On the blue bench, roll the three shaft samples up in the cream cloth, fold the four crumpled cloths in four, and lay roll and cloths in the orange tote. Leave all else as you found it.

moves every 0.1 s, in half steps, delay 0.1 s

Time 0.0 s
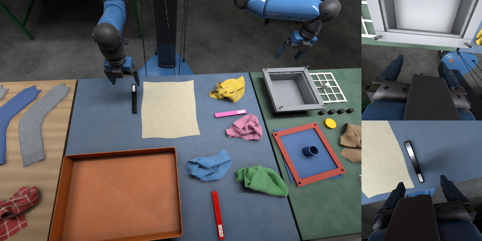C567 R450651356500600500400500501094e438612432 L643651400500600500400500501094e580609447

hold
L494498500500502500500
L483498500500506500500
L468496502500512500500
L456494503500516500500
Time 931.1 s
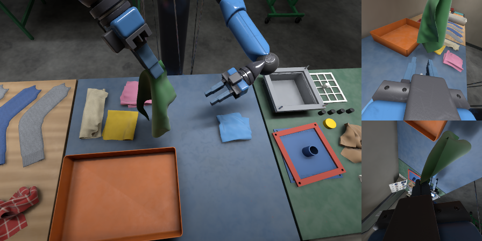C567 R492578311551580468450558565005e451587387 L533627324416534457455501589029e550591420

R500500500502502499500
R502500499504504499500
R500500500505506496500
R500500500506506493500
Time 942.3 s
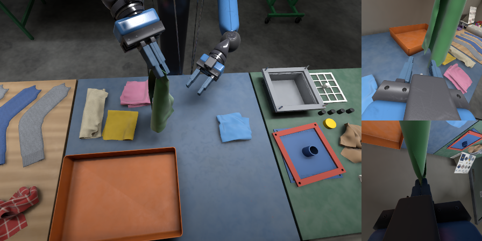C567 R495579311548555432578507562006e446591414 L519629334442531425421500561043e553582453

L497500503500496500503
R500500500500502500500
hold
hold
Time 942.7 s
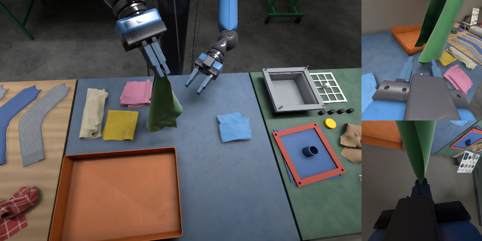C567 R495580311547555431580507560006e445591414 L519629335443531424420500560046e555581454

hold
hold
hold
hold
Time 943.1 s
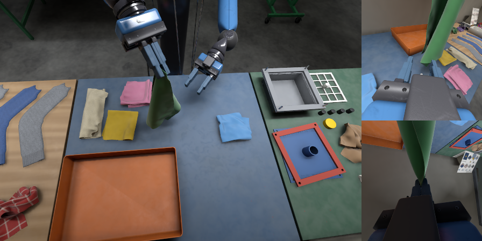C567 R495580311547555431580507560006e445591414 L519629335443531424420500560046e554581454

hold
hold
hold
hold
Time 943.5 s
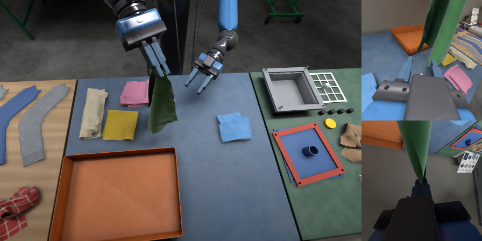C567 R495580311547555431580507560006e445591414 L519629335443531424420500560046e554581454

hold
hold
hold
hold
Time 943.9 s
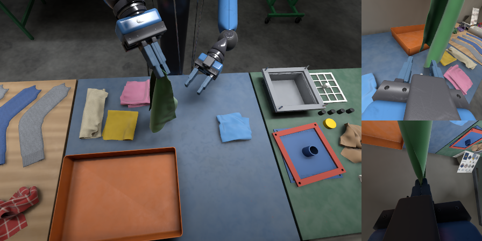C567 R495580311547555431580507560006e445591414 L519629335443531424420500560046e554581454

hold
hold
hold
hold
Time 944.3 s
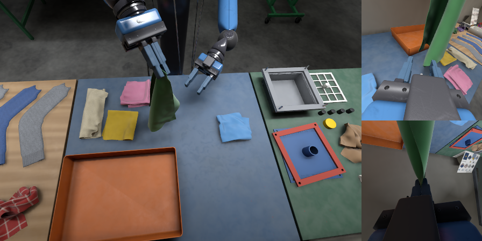C567 R495580311547555431580507560006e445591414 L519629335443531424420500560046e554581454

hold
hold
hold
hold
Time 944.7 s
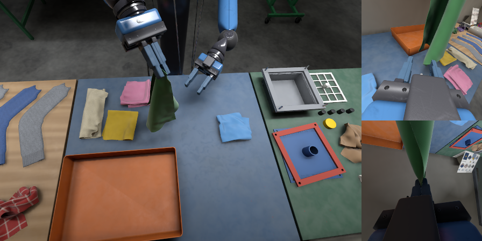C567 R495580311547555431580507560006e445591414 L519629335443531424420500560046e554581454

hold
hold
hold
hold
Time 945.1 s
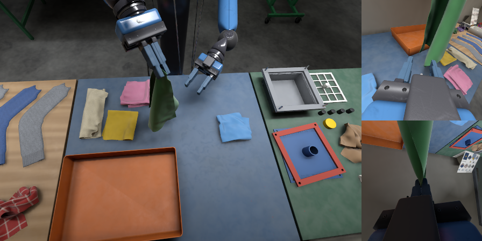C567 R495580311547555431580507560006e445591414 L519629335443531424420500560046e554581454

hold
hold
hold
hold
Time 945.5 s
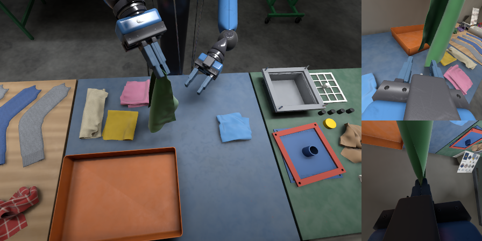C567 R495580311547555431580507560006e445591414 L519629335443531424420500560046e554581454

hold
hold
hold
hold
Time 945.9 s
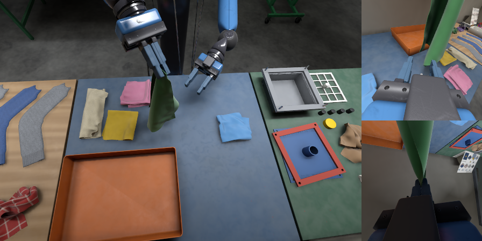C567 R495580311547555431580507560006e445591414 L519629335443531424420500560046e554581454

hold
hold
hold
hold
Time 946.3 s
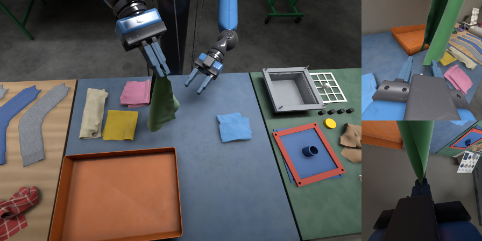C567 R495580311547555431580507560006e445591414 L519629335443531424420500560046e554581454

hold
hold
hold
hold
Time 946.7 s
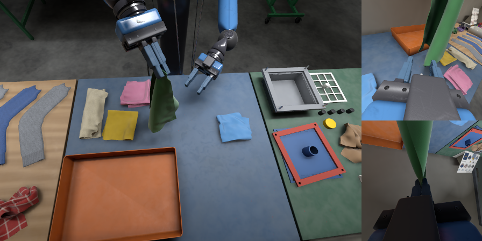C567 R495580311547555431580507560006e445591414 L519629335443531424420500560046e554581454

hold
hold
hold
hold
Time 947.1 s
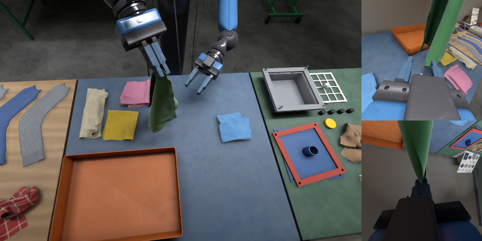C567 R495580311547555431580507560006e445591414 L519629335443531424420500560046e554581454

hold
hold
hold
hold
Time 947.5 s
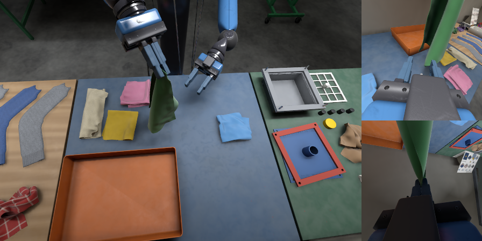C567 R495580311547555431580507560006e445591414 L519629335443531424420500560046e554581454

hold
hold
hold
hold
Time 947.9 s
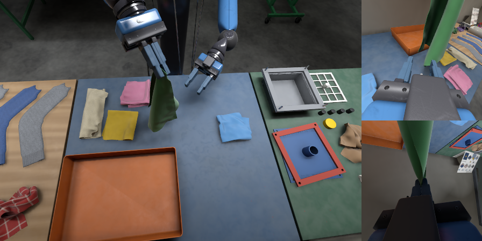C567 R495580311547555431580507560006e445591414 L519629335443531424420500560046e554581454

hold
hold
hold
hold
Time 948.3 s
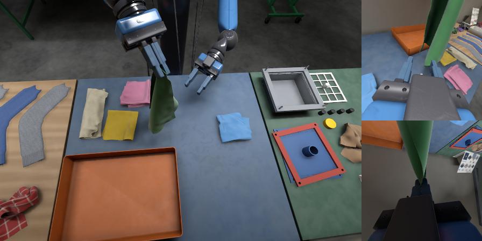C567 R495580311547555431580507560006e445591414 L519629335443531424420500560046e554581454

hold
hold
hold
hold
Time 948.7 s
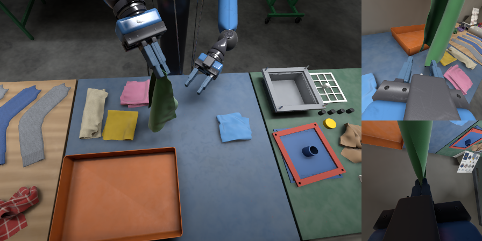C567 R495580311547555431580507560006e445591414 L519629335443531424420500560046e554581454

hold
hold
hold
hold
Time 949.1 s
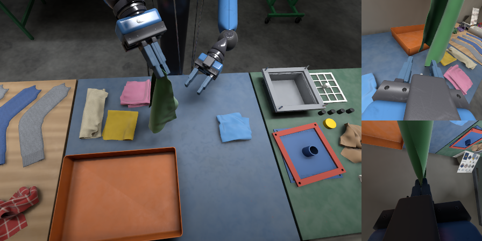C567 R495580311547555431580507560006e445591414 L519629335443531424420500560046e554581454

hold
hold
hold
hold
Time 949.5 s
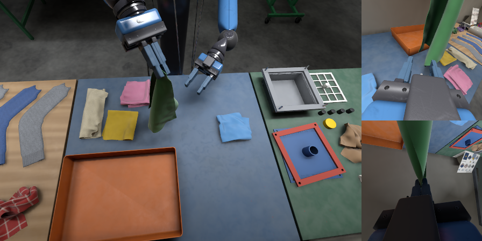C567 R495580311547555431580507560006e445591414 L519629335443531424420500560046e554581454

hold
hold
hold
hold
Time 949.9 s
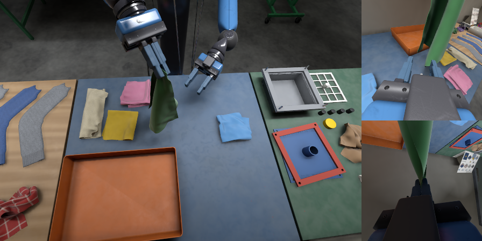C567 R495580311547555431580507560006e445591414 L519629335443531424420500560046e554581454

hold
hold
hold
hold
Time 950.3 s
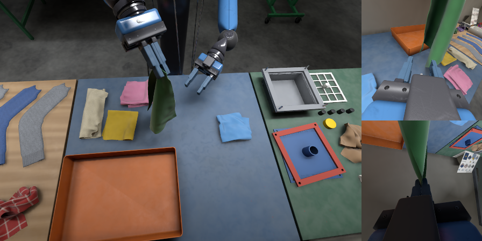C567 R495580311547555431580507560006e445591414 L519629335443531424420500560046e554581454

hold
hold
hold
hold
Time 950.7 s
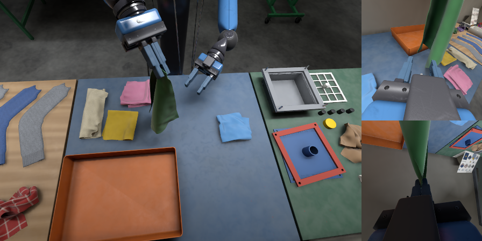C567 R495580311547555431580507560006e445591414 L519629335443531424420500560046e554581454

hold
hold
hold
hold
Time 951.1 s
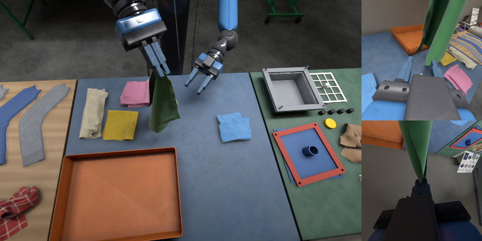C567 R495580311547555431580507560006e445591414 L519629335443531424420500560046e554581454

hold
hold
hold
hold
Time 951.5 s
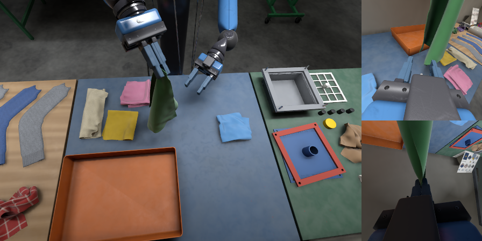C567 R495580311547555431580507560006e445591414 L519629335443531424420500560046e554581454

hold
L501500497500502500497
L503502497500504500496
L506504493500506500500
